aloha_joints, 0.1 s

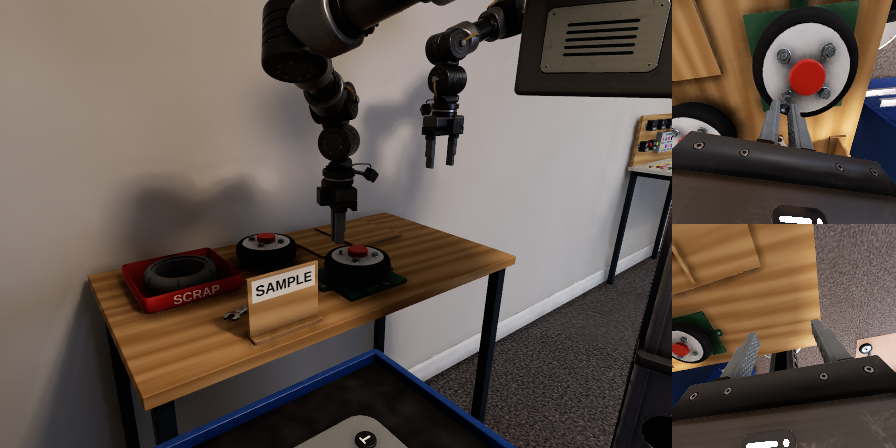R joints 95 44 -116 118 -68 -7 -3, 440 -300 1067, 0 0 -100, -26 -96 0, 70. L joints 75 4 -109 75 -66 -10 38, 503 60 938, 0 0 -100, -83 56 0, 12. Torso joints 944. Base. Camera -46 770 1255, 59 -75 -30, -79 -62 1
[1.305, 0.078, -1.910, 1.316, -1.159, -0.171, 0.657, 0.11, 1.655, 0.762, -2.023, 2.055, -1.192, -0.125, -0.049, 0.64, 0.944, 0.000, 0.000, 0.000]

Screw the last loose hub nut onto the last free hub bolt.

[1.300, 0.078, -1.903, 1.324, -1.166, -0.181, 0.693, 0.00, 1.655, 0.762, -2.023, 2.055, -1.192, -0.125, -0.048, 0.64, 0.945, 0.000, 0.000, 0.000]
